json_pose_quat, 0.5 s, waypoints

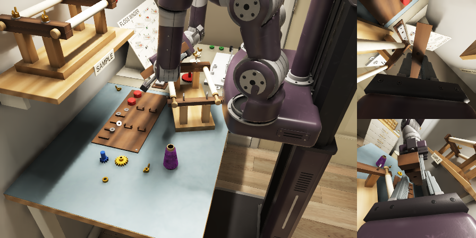R 372 -118 228, 22 98 -3, 60 -11 79, 45. L 398 -76 212, 38 -84 -39, 61 -10 79, 27. Base. Camera 101 801 700, 19 -76 -63, -97 -26 1
{"right": {"position": [0.372, -0.118, 0.228], "rotation": [0.150, -0.303, -0.652, -0.679], "gripper": 0.045}, "left": {"position": [0.398, -0.076, 0.212], "rotation": [0.549, 0.740, 0.388, -0.030], "gripper": 0.027}, "base": [0.000, 0.000, 0.000]}

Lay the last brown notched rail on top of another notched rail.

{"right": {"position": [0.397, -0.184, 0.217], "rotation": [0.021, -0.306, -0.677, -0.669]}, "left": {"position": [0.358, -0.077, 0.208], "rotation": [0.476, 0.805, 0.351, 0.046], "gripper": 0.000}}
